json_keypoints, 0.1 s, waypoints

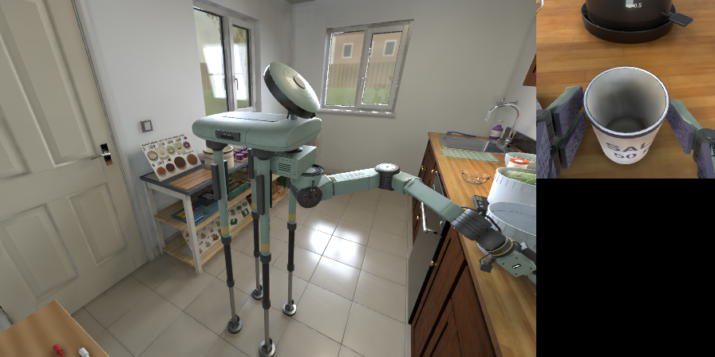R 968 -68 953, 86 -7 -50, -8 -100 0, 76. Base. Camera 532 -817 1467, -47 78 -41, 86 52 -1
{"arm": {"points": [864.4, -59.3, 1012.5, 971.8, -20.0, 952.4, 964.4, -115.3, 952.8]}, "base": [0.0, 0.0, 0.000]}

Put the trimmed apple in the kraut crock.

{"arm": {"points": [797.9, -54.0, 1030.7, 905.3, -14.7, 970.5, 897.8, -110.0, 971.0]}, "base": [0.0, 0.2, 0.000]}
